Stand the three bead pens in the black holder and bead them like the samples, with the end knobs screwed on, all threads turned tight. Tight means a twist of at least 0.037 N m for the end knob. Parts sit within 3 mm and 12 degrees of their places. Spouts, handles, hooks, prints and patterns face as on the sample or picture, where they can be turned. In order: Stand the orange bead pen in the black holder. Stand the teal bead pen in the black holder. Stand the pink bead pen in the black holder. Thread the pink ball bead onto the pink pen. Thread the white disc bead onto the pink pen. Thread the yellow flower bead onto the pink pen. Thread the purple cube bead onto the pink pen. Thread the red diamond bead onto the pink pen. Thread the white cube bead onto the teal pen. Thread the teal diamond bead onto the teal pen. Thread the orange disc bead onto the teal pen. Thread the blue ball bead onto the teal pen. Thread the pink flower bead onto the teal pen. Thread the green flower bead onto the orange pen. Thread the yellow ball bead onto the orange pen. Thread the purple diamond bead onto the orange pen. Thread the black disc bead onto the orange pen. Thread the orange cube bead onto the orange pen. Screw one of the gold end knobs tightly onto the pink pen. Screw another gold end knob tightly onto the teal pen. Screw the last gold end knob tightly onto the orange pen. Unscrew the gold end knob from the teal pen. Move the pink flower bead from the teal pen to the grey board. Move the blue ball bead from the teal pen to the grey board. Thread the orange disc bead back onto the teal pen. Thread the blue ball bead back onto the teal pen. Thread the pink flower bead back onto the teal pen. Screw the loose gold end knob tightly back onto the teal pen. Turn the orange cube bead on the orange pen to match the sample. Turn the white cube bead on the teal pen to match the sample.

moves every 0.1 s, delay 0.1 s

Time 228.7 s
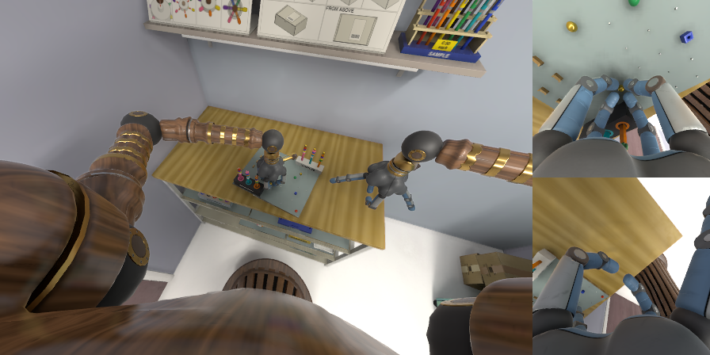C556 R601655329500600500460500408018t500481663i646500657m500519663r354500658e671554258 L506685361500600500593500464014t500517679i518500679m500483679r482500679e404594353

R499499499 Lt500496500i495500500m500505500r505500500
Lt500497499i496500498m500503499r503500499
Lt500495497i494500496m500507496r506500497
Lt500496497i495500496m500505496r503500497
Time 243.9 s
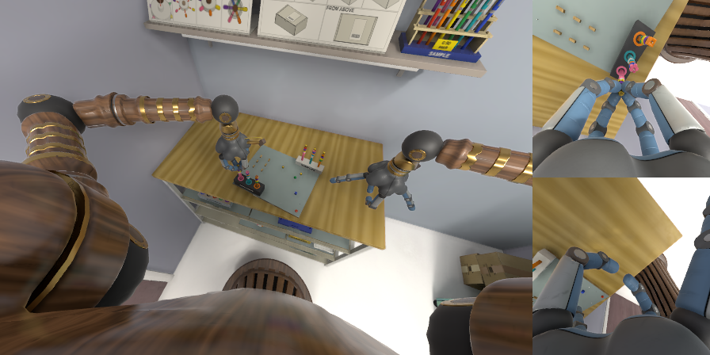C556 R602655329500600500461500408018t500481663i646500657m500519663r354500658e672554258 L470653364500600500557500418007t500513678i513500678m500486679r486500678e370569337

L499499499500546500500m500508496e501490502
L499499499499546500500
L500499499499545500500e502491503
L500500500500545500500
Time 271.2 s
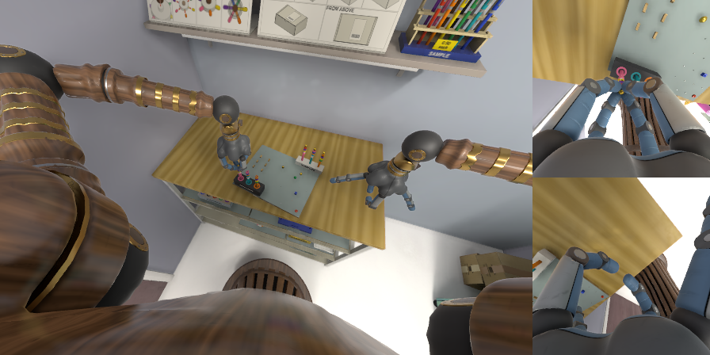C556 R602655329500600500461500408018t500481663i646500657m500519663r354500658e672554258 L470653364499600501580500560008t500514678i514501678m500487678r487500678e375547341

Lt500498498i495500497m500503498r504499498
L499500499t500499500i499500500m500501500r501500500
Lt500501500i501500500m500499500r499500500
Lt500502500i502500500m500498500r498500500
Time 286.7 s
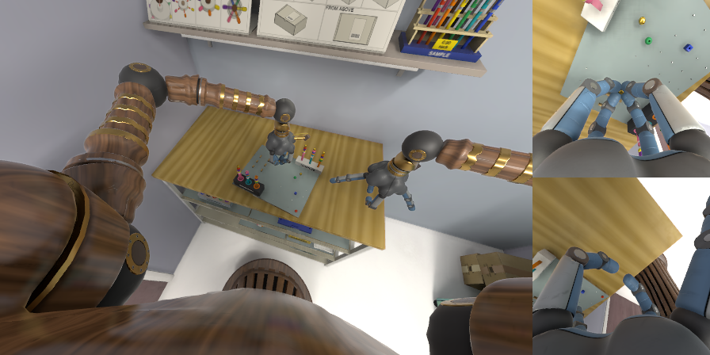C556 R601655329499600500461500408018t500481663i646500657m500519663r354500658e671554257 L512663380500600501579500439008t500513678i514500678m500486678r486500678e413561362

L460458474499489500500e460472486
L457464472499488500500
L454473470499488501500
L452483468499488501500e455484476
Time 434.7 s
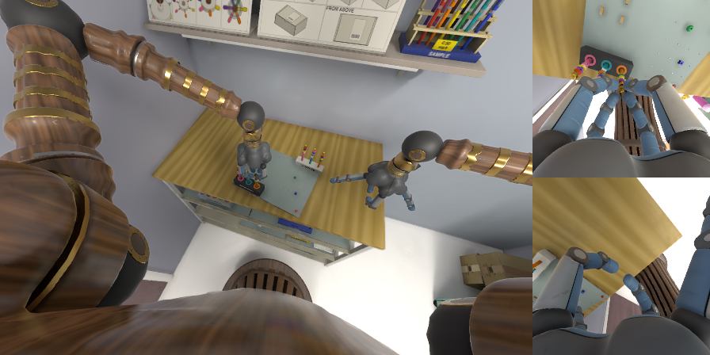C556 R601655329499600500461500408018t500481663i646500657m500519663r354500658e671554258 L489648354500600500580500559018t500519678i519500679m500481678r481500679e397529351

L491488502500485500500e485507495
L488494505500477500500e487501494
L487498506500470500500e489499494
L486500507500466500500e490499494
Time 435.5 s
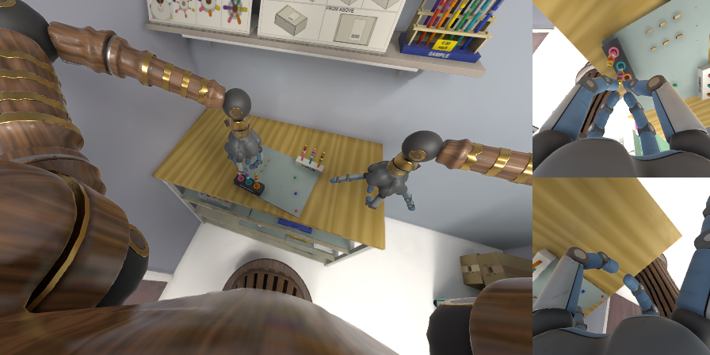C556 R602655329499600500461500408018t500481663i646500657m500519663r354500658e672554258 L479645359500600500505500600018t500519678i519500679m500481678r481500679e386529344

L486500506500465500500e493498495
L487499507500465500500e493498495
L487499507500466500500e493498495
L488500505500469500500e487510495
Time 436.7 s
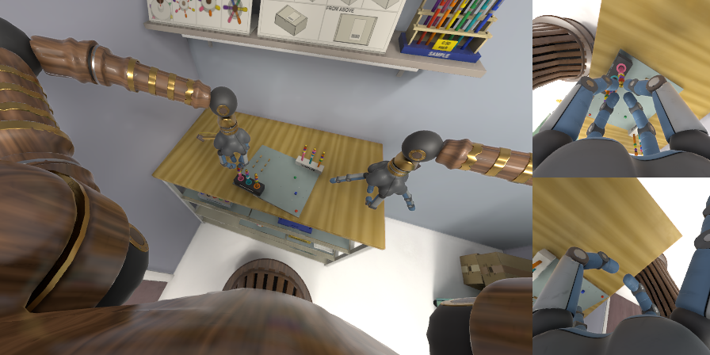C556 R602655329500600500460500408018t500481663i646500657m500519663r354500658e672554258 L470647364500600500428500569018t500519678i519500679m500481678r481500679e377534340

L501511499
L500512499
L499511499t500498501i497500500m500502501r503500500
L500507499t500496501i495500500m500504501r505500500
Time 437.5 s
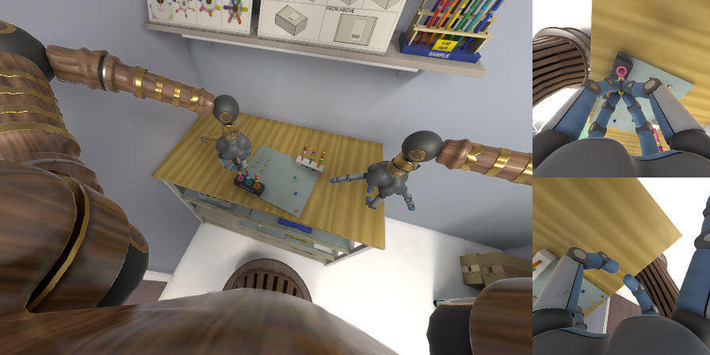C556 R602655329500600500460500408018t500481663i646500657m500519663r354500658e671554258 L470653364500600500451500587009t500514680i514499680m499485680r486500680e378538342

L499500499500544500500t500493495i488501492m501512492r512499492
L499499499500545500500m502511493e502499501
L500499499500545500500i490503494r511497494
L500499499500545500500i490504494r510496494e503499502
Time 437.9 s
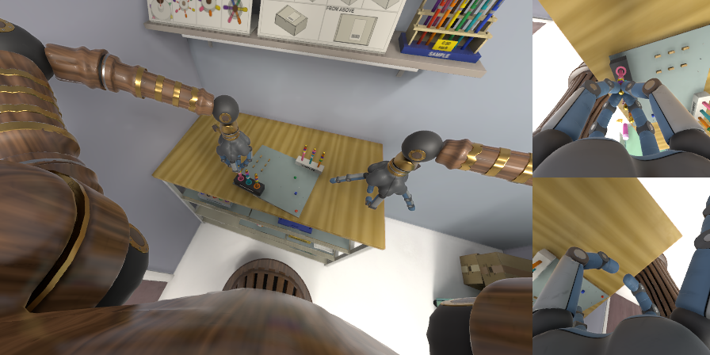C556 R602655329500600500461500408018t500481663i646500657m500519663r354500658e672554258 L470653364500600500518500598007t500513678i513497678m497487678r487503678e379537342

L499499499500542500500i490505494m505509494r510495494
L499499499500526500500t500493496i490507494m506509495r509494495
hold
Li489509494m507509496r508493496
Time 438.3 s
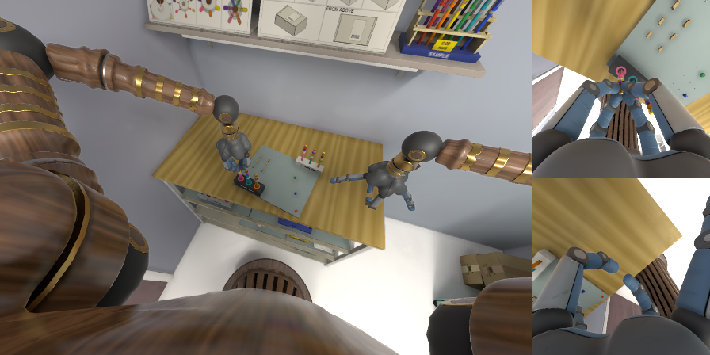C556 R602655329500600500461500408018t500481663i646500657m500519663r354500658e672554258 L470654364500600500556500583006t500513678i514496678m497487678r488502677e379537342

hold
Li489510494m507509495
hold
Li489505493m504509494r509496495
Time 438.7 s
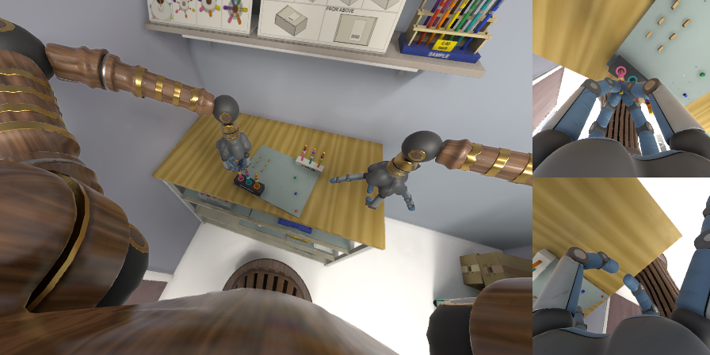C556 R602655329500600500461500408018t500481663i646500657m500519663r354500658e672554258 L470653364500600500555500583007t500513678i514502678m500487678r487500678e379537342

Li489502494
Li490497494m503510494
hold
Li490495495m503511494r508499495
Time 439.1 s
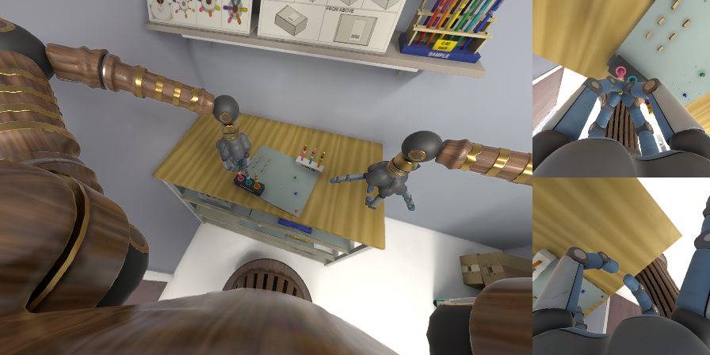C556 R602655329500600500460500408018t500481663i646500657m500519663r354500658e672554258 L470653364500600500555500583007t500512678i512505678m500485678r487499678e379537342

hold
Li490494495r508500495
hold
hold
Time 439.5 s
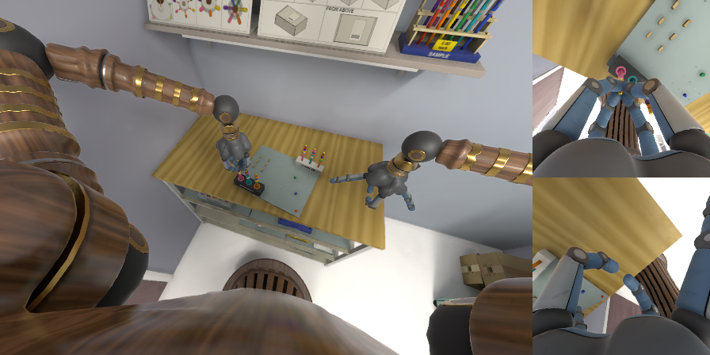C556 R602655329500600500461500408018t500481663i646500657m500519663r354500658e672554258 L470653364500600500555500583007t500512677i513504678m500485678r487499677e379537342

Lt500496497i492496495m502509495r507500496
Lt500498499i497498498m501504498r503500499
Lt500501500i501500500m500499500r499500500
Lt500501500i501500500
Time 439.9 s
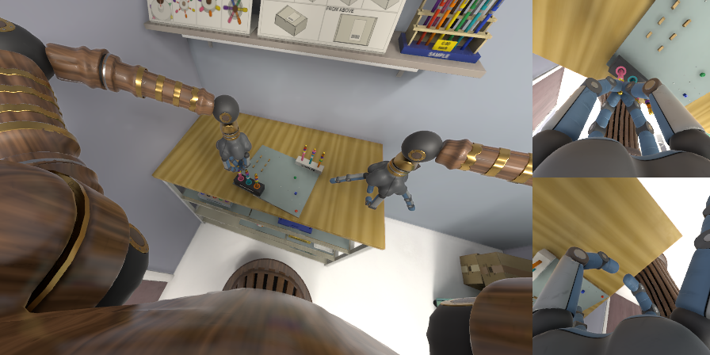C556 R602655329500600500461500408018t500481663i646500657m500519663r354500658e672554258 L470653364500600500555500583009t500513678i514504678m500484679r487500678e379537342

Lt500502500i502500500m501498500r498500500
Lt500503500i502500500m501498500r497500500
Lt500503500i503500500m501497500
hold
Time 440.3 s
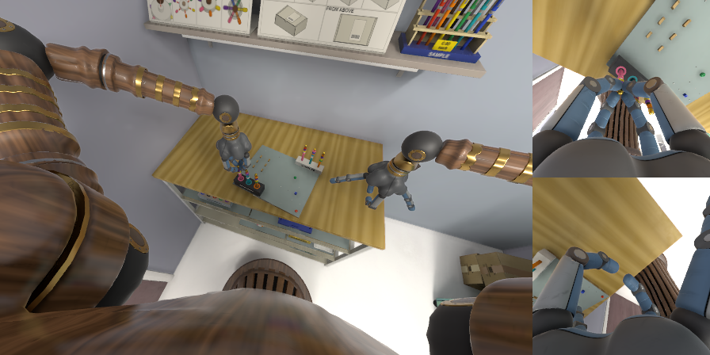C556 R602655329500600500461500408018t500481663i646500657m500519663r354500658e672554258 L470653364500600500555500583014t500516678i516504678m500482679r484500678e379537342

Lt500503501i503498501m500499500r498500501
Li502497501r498500501
Lr497500501
Li501498500
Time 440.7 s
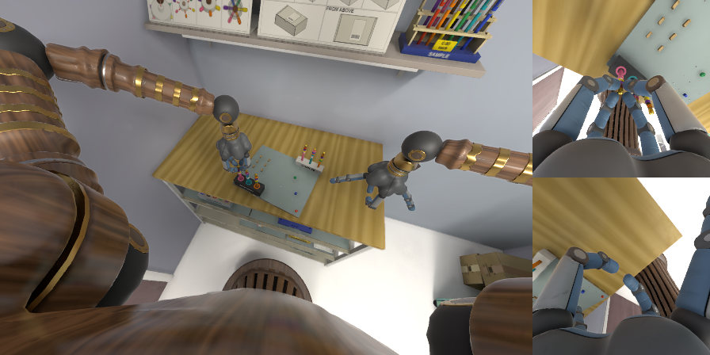C556 R602655329500600500461500408018t500481663i646500657m500519663r354500658e672554258 L470653364500600500555500583018t500518678i518502679m501481679r482499679e379537342

Lt500501500
Li501499500
hold
hold
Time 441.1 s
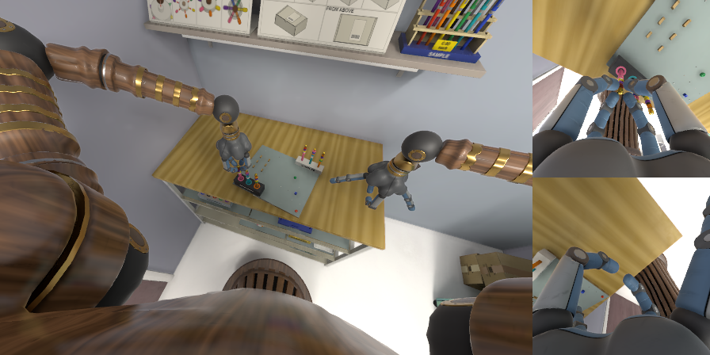C556 R602655329500600500461500408018t500481663i646500657m500519663r354500658e672554258 L470653364500600500555500583018t500519678i519500679m501481679r481499679e379537342

hold
hold
hold
hold
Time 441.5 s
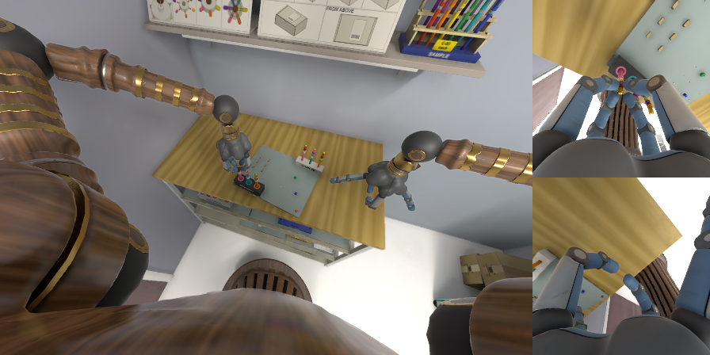C556 R602655329500600500461500408018t500481663i646500657m500519663r354500658e672554258 L470653364500600500555500583019t500519678i519500679m501481679r481499679e379537342

hold
hold
hold
hold
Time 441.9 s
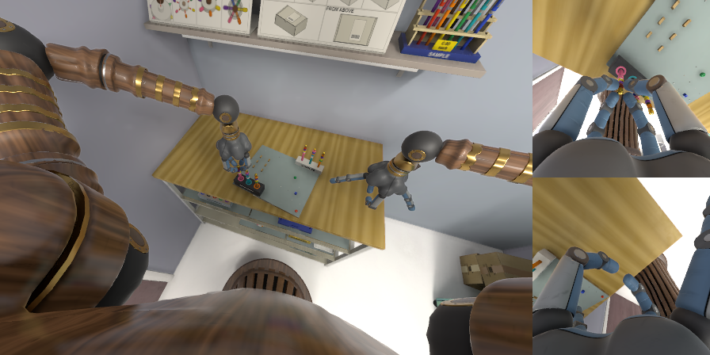C556 R602655329500600500461500408018t500481663i646500657m500519663r354500658e672554258 L470653364500600500555500583019t500519678i519500679m501481679r481499679e379537342

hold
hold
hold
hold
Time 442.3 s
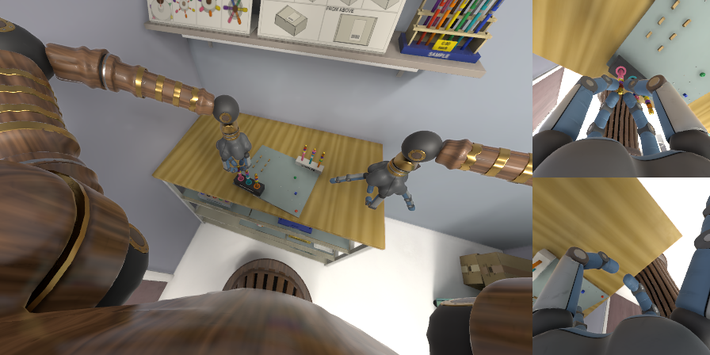C556 R602655329500600500461500408018t500481663i646500657m500519663r354500658e672554258 L470653364500600500555500583019t500519678i519500679m501481679r481499679e379537342

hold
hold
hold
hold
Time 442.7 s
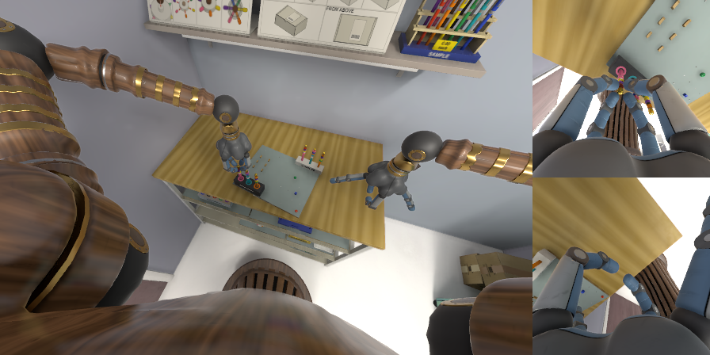C556 R602655329500600500461500408018t500481663i646500657m500519663r354500658e672554258 L470653364500600500555500583019t500519678i519500679m501481679r481499679e379537342

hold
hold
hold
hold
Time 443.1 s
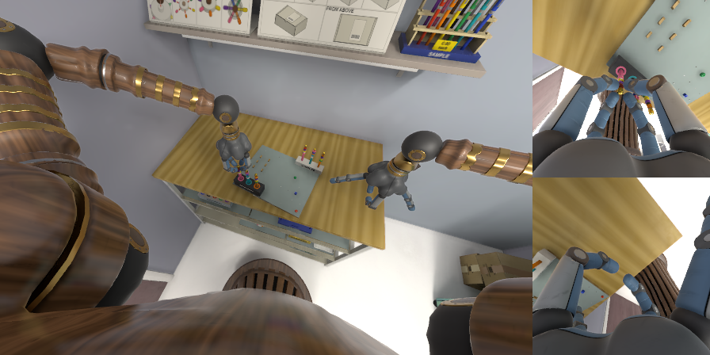C556 R602655329500600500461500408018t500481663i646500657m500519663r354500658e672554258 L470653364500600500555500583019t500519678i519500679m501481679r481499679e379537342

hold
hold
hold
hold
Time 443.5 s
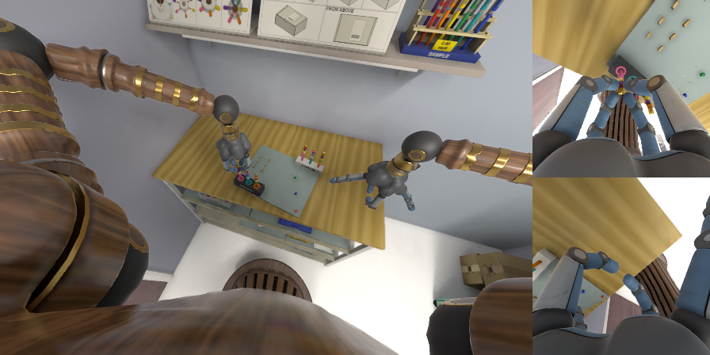C556 R602655329500600500461500408018t500481663i646500657m500519663r354500658e672554258 L470653364500600500555500583019t500519678i519500679m501481679r481499679e379537342

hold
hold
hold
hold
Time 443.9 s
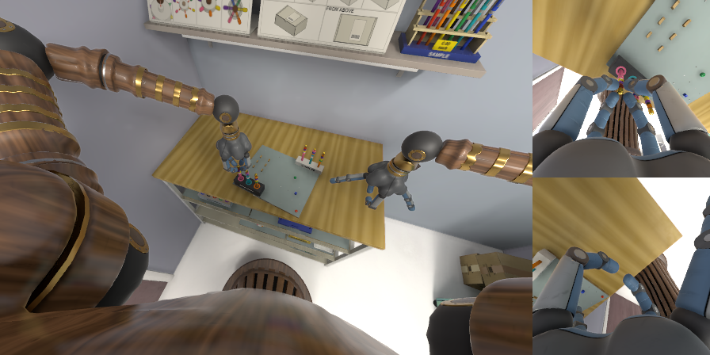C556 R602655329500600500461500408018t500481663i646500657m500519663r354500658e672554258 L470653364500600500555500583019t500519678i519500679m501481679r481499679e379537342

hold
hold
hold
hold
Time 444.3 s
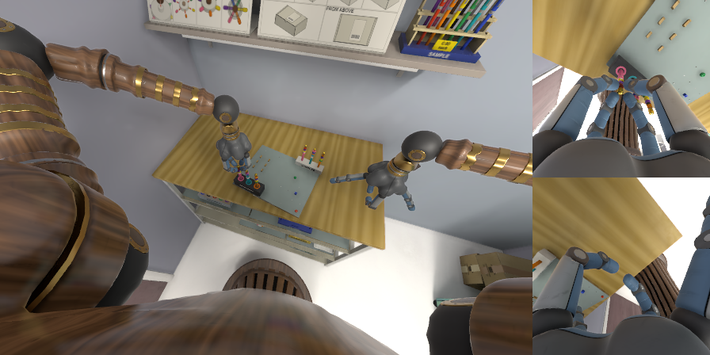C556 R602655329500600500461500408018t500481663i646500657m500519663r354500658e672554258 L470653364500600500555500583019t500519678i519500679m501481679r481499679e379537342

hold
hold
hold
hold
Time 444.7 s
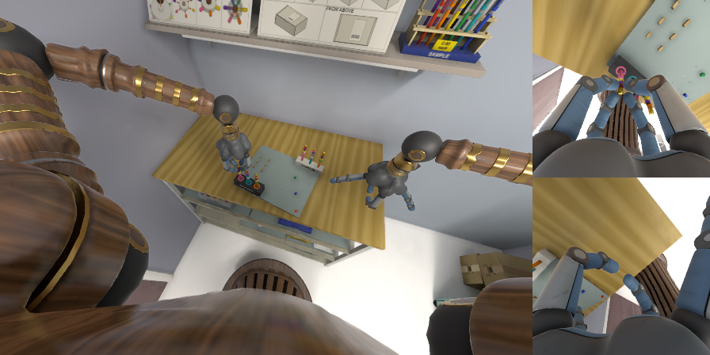C556 R602655329500600500461500408018t500481663i646500657m500519663r354500658e672554258 L470653364500600500555500583019t500519678i519500679m501481679r481499679e379537342

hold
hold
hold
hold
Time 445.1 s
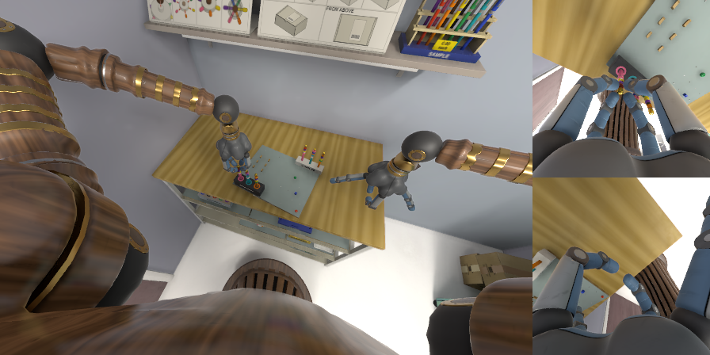C556 R602655329500600500461500408018t500481663i646500657m500519663r354500658e672554258 L470653364500600500555500583019t500519678i519500679m501481679r481499679e379537342

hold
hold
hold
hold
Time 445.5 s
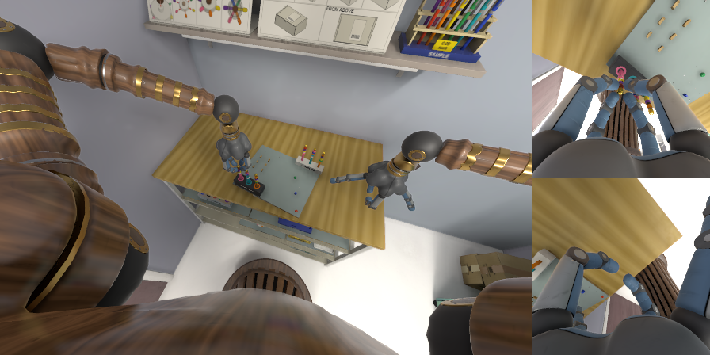C556 R602655329500600500461500408018t500481663i646500657m500519663r354500658e672554258 L470653364500600500555500583019t500519678i519500679m501481679r481499679e379537342

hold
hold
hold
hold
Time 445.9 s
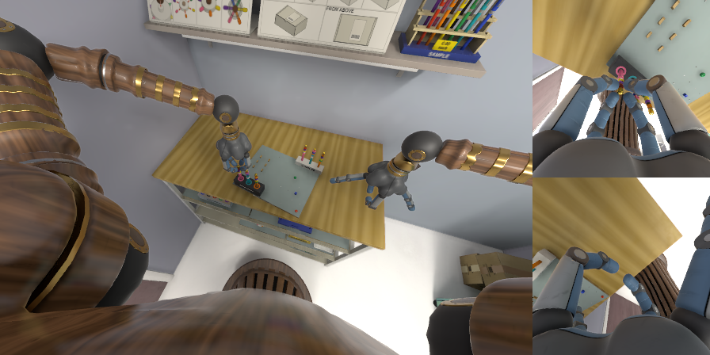C556 R602655329500600500461500408018t500481663i646500657m500519663r354500658e672554258 L470653364500600500555500583019t500519678i519500679m501481679r481499679e379537342

L497498499
L494495499t500502500i502500500m499498500r498501500
L495486500500498500500
L498477503500496500500e500485495
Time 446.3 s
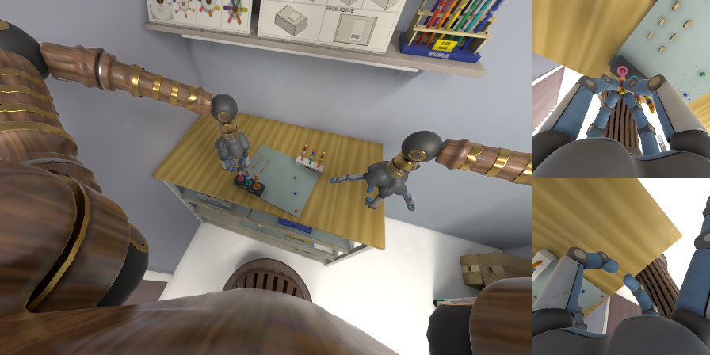C556 R602655329500600500461500408018t500481663i646500657m500519663r354500658e672554258 L469651364500600500554500584021t500521678i520500679m500480679r479500679e378535340

L501470515500491500500m500499500r499500500e504482497
L503469527500486500500e507486500
L503479537500484500500e510495506
L503492540500484500500e513503511
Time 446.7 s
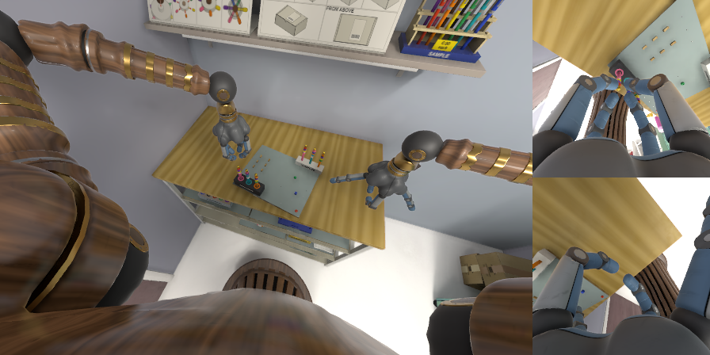C556 R602655329500600500460500408018t500481663i646500657m500519663r354500658e671554258 L470639376500600500537500593022t500521678i521500679m500479679r479500679e380528340

L502498534500487500500
L501500523501491500500
L500499511501495500500
hold
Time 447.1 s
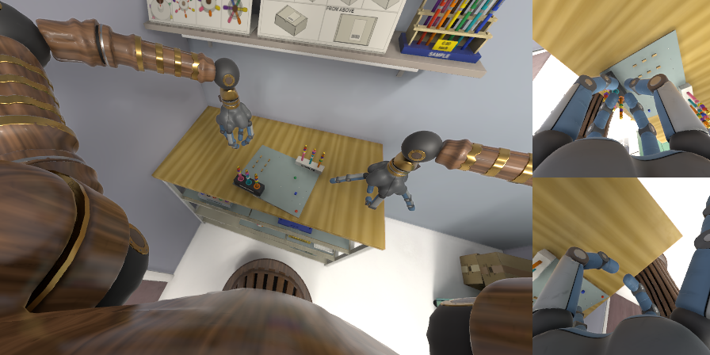C556 R602655329500600500461500408018t500481663i646500657m500519663r354500658e672554257 L471639386500600499523501597022t500521678i521500679m500479679r479500679e383530342

hold
hold
hold
hold
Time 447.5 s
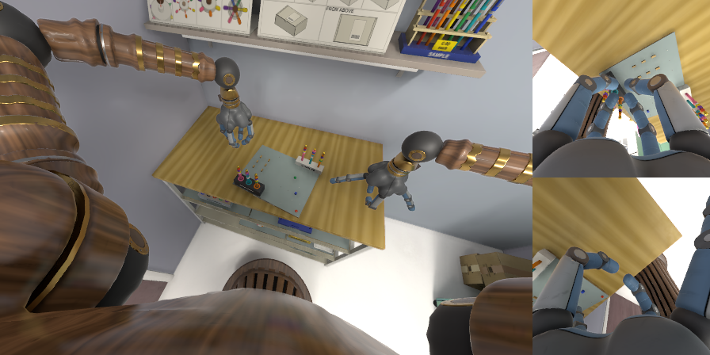C556 R602655329500600500460500408018t500481663i646500657m500519663r354500658e672554258 L471639387500600500523500597022t500521678i521500679m500479679r479500679e383530343

L500500500
hold
hold
hold
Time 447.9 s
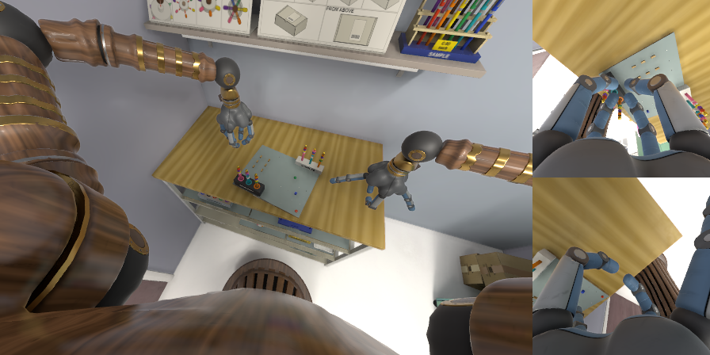C556 R602655329500600500461500408018t500481663i646500657m500519663r354500658e672554258 L471639387500600500523500597022t500521678i521500679m500479679r479500679e383531343

hold
hold
hold
hold
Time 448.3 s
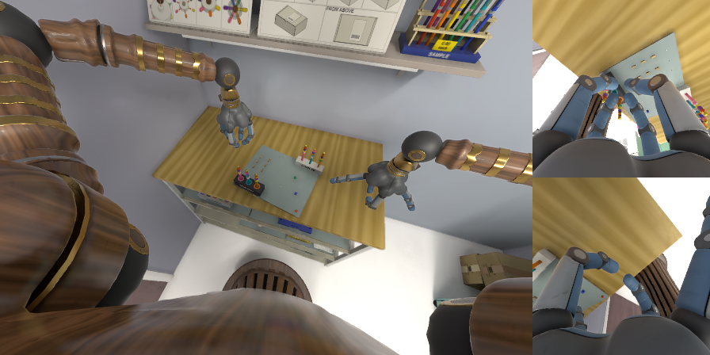C556 R602655329500600500461500408018t500481663i646500657m500519663r354500658e672554258 L471639387500600500523500597022t500521678i521500679m500479679r479500679e383531343

hold
hold
hold
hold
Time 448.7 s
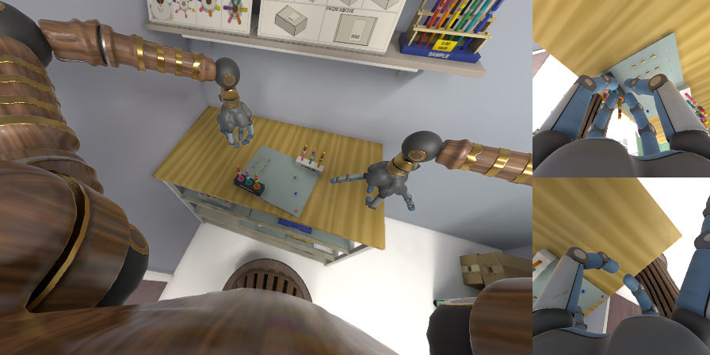C556 R602655329500600500461500408018t500481663i646500657m500519663r354500658e672554258 L471639387500600500523500597022t500521678i521500679m500479679r479500679e383530343

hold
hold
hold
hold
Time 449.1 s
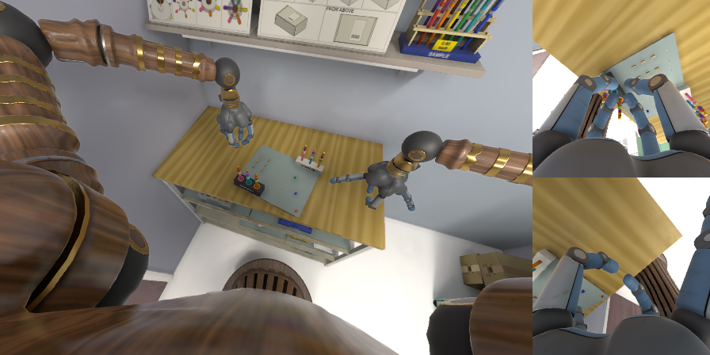C556 R602655329500600500461500408018t500481663i646500657m500519663r354500658e672554258 L471639387500600500523500597022t500521678i521500679m500479679r479500679e383530343

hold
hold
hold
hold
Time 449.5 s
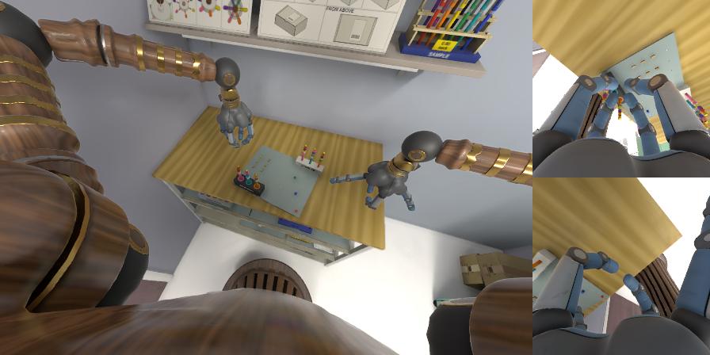C556 R602655329500600500461500408018t500481663i646500657m500519663r354500658e672554258 L471639387500600500523500597022t500521678i521500679m500479679r479500679e383530343

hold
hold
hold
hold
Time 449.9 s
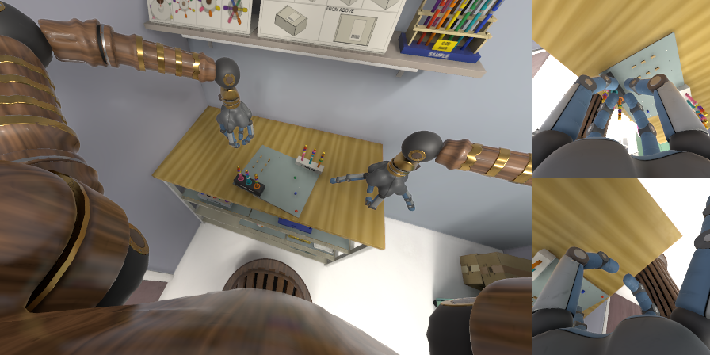C556 R602655329500600500461500408018t500481663i646500657m500519663r354500658e672554258 L471639387500600500523500597022t500521678i521500679m500479679r479500679e383530343

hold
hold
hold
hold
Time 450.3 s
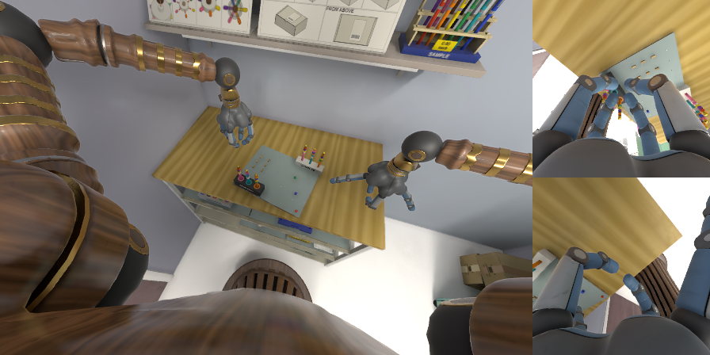C556 R602655329500600500461500408018t500481663i646500657m500519663r354500658e672554258 L471639387500600500523500597022t500521678i521500679m500479679r479500679e383531343

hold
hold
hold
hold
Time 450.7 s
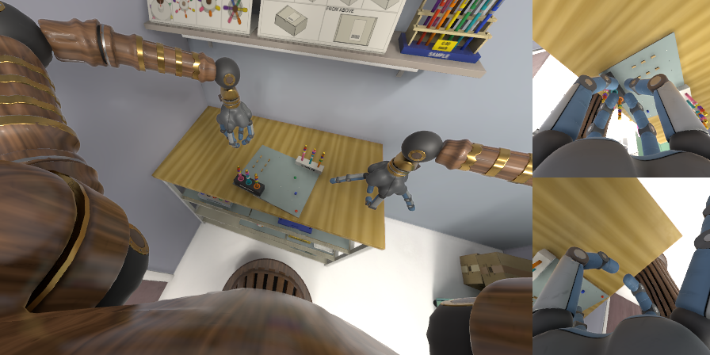C556 R602655329500600500461500408018t500481663i646500657m500519663r354500658e672554258 L471639387500600500523500597022t500521678i521500679m500479679r479500679e383531343

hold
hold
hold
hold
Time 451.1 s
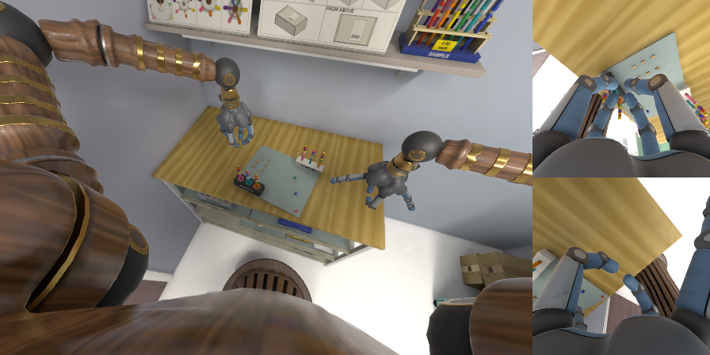C556 R602655329500600500461500408018t500481663i646500657m500519663r354500658e672554258 L471639387500600500523500597022t500521678i521500679m500479679r479500679e383531343

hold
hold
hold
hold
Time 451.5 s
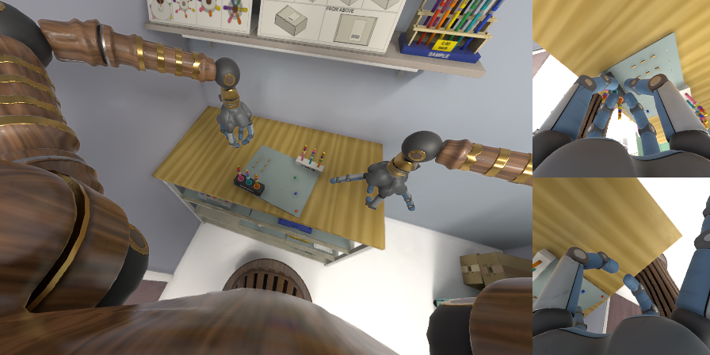C556 R602655329500600500461500408018t500481663i646500657m500519663r354500658e672554258 L471639387500600500523500597022t500521678i521500679m500479679r479500679e383531343

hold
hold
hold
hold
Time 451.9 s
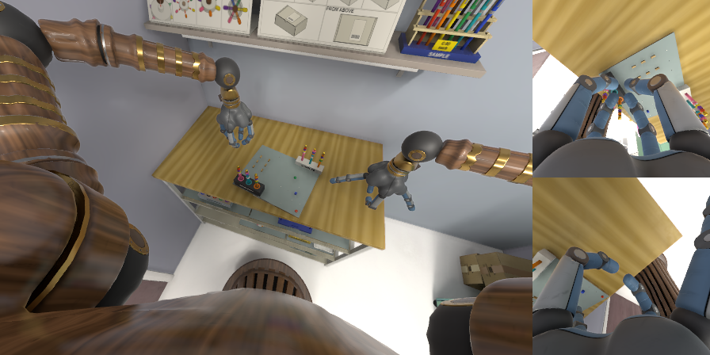C556 R602655329500600500461500408018t500481663i646500657m500519663r354500658e672554258 L471639387500600500523500597022t500521678i521500679m500479679r479500679e383530343

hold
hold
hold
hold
